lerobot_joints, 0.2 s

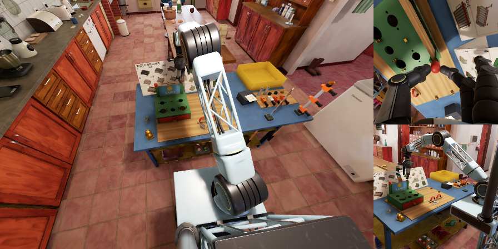R joints -14 48 -12 66 10 67 29, 890 115 240, 0 0 -100, 90 -44 0, 19, tips 0 -22 175, 30 98 175, 0 20 177, -30 94 176. Torso joints 560. Base. Camera 12 194 860, 57 -8 -82, -14 -99 0
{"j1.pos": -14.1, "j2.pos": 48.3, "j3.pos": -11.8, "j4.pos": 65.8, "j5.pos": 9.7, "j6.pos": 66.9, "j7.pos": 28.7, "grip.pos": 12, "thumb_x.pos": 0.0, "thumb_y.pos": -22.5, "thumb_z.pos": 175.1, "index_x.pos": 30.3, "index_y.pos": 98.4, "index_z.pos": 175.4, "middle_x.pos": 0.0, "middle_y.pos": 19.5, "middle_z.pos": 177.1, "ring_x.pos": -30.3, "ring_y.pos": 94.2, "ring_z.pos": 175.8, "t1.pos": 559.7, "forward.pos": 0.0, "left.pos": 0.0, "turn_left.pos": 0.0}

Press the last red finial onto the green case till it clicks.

{"j1.pos": -14.2, "j2.pos": 48.2, "j3.pos": -11.8, "j4.pos": 66.1, "j5.pos": 9.7, "j6.pos": 66.8, "j7.pos": 28.8, "grip.pos": 3, "thumb_x.pos": 0.0, "thumb_y.pos": -5.5, "thumb_z.pos": 168.5, "index_x.pos": 30.3, "index_y.pos": 98.3, "index_z.pos": 175.4, "middle_x.pos": 0.0, "middle_y.pos": -6.2, "middle_z.pos": 165.5, "ring_x.pos": -30.3, "ring_y.pos": 94.2, "ring_z.pos": 175.8, "t1.pos": 559.7, "forward.pos": 0.1, "left.pos": 0.0, "turn_left.pos": 0.0}
